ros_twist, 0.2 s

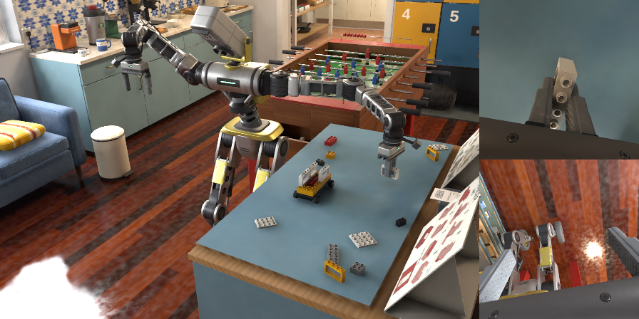R 377 -273 1142, 0 0 -100, 0 -100 0, 110. L 158 728 882, 0 0 -100, 97 -24 0, 15. Base. Camera 1738 1110 1743, -75 -49 -45, -53 85 -5

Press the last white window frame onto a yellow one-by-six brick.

right_twist: {linear: {x: 0.000, y: 0.000, z: 0.000}, angular: {x: 0.00, y: 0.00, z: 0.00}}
right_gripper: {position: 0.110}
left_twist: {linear: {x: 0.168, y: -0.163, z: 0.120}, angular: {x: 0.01, y: -0.01, z: -1.09}}
left_gripper: {position: 0.000}
cmd_vel: {linear: {x: 0.000, y: 0.000}, angular: {z: 0.00}}
